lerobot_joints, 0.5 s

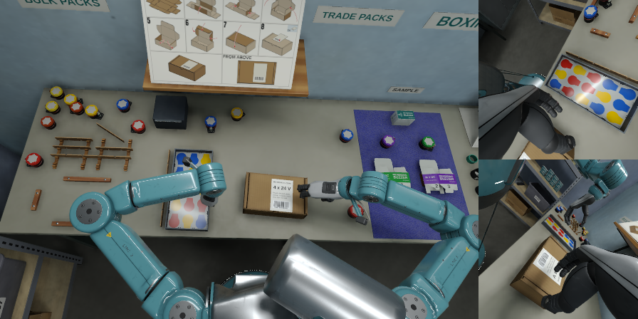R joints 84 57 -72 130 84 -61 -9, 410 -124 149, 13 -3 -99, 20 98 0, 50, tips 15 14 125, 21 80 126, 4 79 125. L joints 104 52 -89 129 89 -88 -122, 442 192 163, 66 -22 -72, 68 -23 70, 50, tips 16 -14 124, 21 -80 125, 4 -80 125. Torso joints 250. Base. Camera 120 161 1095, 40 -4 -92, 1 -100 5
{"right_j1.pos": 83.8, "right_j2.pos": 56.6, "right_j3.pos": -72.2, "right_j4.pos": 130.2, "right_j5.pos": 83.6, "right_j6.pos": -61.4, "right_j7.pos": -8.8, "right_grip.pos": 52, "right_thumb_x.pos": 15.2, "right_thumb_y.pos": 14.1, "right_thumb_z.pos": 124.5, "right_index_x.pos": 21.1, "right_index_y.pos": 79.8, "right_index_z.pos": 125.7, "right_middle_x.pos": 3.9, "right_middle_y.pos": 79.2, "right_middle_z.pos": 125.2, "left_j1.pos": 104.3, "left_j2.pos": 52.3, "left_j3.pos": -88.7, "left_j4.pos": 129.3, "left_j5.pos": 89.0, "left_j6.pos": -88.2, "left_j7.pos": -121.6, "left_grip.pos": 52, "left_thumb_x.pos": 15.6, "left_thumb_y.pos": -14.4, "left_thumb_z.pos": 124.3, "left_index_x.pos": 21.4, "left_index_y.pos": -79.8, "left_index_z.pos": 125.5, "left_middle_x.pos": 4.3, "left_middle_y.pos": -79.7, "left_middle_z.pos": 125.3, "t1.pos": 250.1, "forward.pos": 0.0, "left.pos": 0.0, "turn_left.pos": 0.0}

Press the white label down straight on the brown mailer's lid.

{"right_j1.pos": 84.2, "right_j2.pos": 66.7, "right_j3.pos": -67.8, "right_j4.pos": 128.5, "right_j5.pos": 95.4, "right_j6.pos": -62.8, "right_j7.pos": -21.3, "right_grip.pos": 53, "right_thumb_x.pos": 15.4, "right_thumb_y.pos": 13.5, "right_thumb_z.pos": 124.0, "right_index_x.pos": 21.1, "right_index_y.pos": 80.1, "right_index_z.pos": 125.7, "right_middle_x.pos": 3.9, "right_middle_y.pos": 79.3, "right_middle_z.pos": 125.1, "left_j1.pos": 104.3, "left_j2.pos": 52.3, "left_j3.pos": -88.7, "left_j4.pos": 129.2, "left_j5.pos": 88.9, "left_j6.pos": -88.2, "left_j7.pos": -121.6, "left_grip.pos": 53, "left_thumb_x.pos": 15.4, "left_thumb_y.pos": -14.1, "left_thumb_z.pos": 124.3, "left_index_x.pos": 21.1, "left_index_y.pos": -80.3, "left_index_z.pos": 125.5, "left_middle_x.pos": 4.3, "left_middle_y.pos": -79.9, "left_middle_z.pos": 125.4, "t1.pos": 250.1, "forward.pos": 0.0, "left.pos": 0.1, "turn_left.pos": 0.0}
